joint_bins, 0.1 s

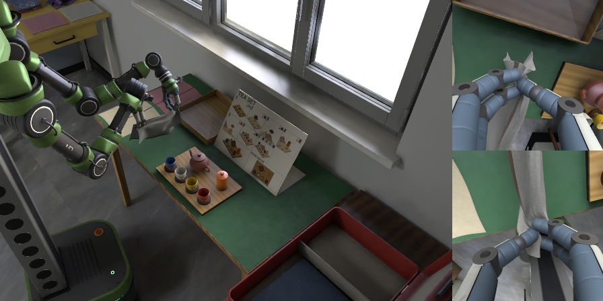R joints -35 19 101 32 -94 132, 469 123 167, 2 0 -100, 5 -100 1, 0, tips 0 4 142, 12 13 146, -12 18 144. L joints 2 26 87 45 -91 121, 652 147 168, 6 -14 -99, 39 -91 15, 0, tips 0 -4 141, 12 -16 144, -12 -13 146. Torso joints 595. Base. Camera 172 -1313 1338, 33 64 -69, 89 -46 0

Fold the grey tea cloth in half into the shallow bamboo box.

128 127 131 121 132 124 0 128 128 128 128 128 128 128 128 128 127 128 128 129 133 123 1 128 128 128 128 128 128 128 128 128 128 128 128 128
